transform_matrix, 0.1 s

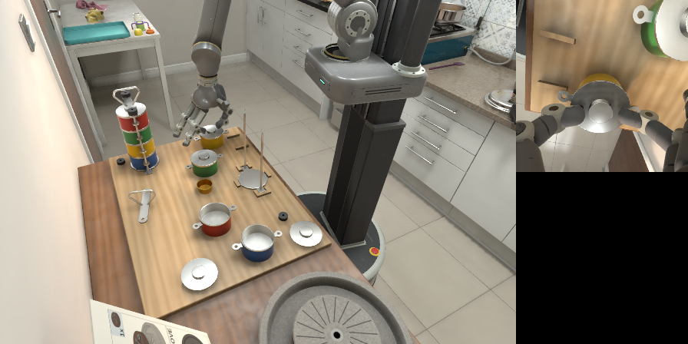R 490 -71 74, 4 0 -100, 91 41 3, 41, tips 0 -34 158, 30 114 166, 0 31 161, -30 117 163. Base. Camera 569 918 701, -19 -74 -64, -97 24 1
matrix: -0.411 0.911 0.036 0.490 0.911 0.411 -0.001 -0.071 -0.015 0.032 -0.999 0.074; gripper: 0.041; thumb: 0.000 -0.034 0.158; index: 0.030 0.114 0.166; middle: 0.000 0.031 0.161; ring: -0.030 0.117 0.163
base: 0.000 0.000 0.000

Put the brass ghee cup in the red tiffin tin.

matrix: -0.411 0.911 0.035 0.490 0.911 0.411 -0.001 -0.071 -0.015 0.032 -0.999 0.074; gripper: 0.048; thumb: 0.000 -0.038 0.160; index: 0.030 0.124 0.158; middle: 0.000 0.037 0.164; ring: -0.030 0.124 0.157
